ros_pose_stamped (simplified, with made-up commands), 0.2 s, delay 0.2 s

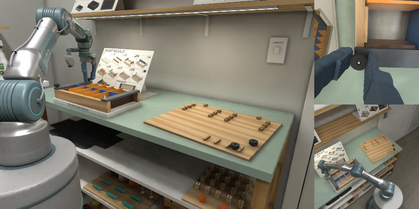R 690 263 96, 0 0 -100, -87 49 0, 25. Base. Camera -398 -600 359, 89 34 -30, 35 -94 1
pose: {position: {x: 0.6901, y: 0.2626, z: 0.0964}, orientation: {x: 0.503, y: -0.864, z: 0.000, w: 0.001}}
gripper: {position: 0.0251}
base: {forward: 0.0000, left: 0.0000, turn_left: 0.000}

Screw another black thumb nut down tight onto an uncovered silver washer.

pose: {position: {x: 0.6988, y: 0.2687, z: 0.0967}, orientation: {x: 0.082, y: -0.997, z: -0.001, w: -0.003}}
gripper: {position: 0.0001}
base: {forward: 0.0000, left: 0.0001, turn_left: 0.000}
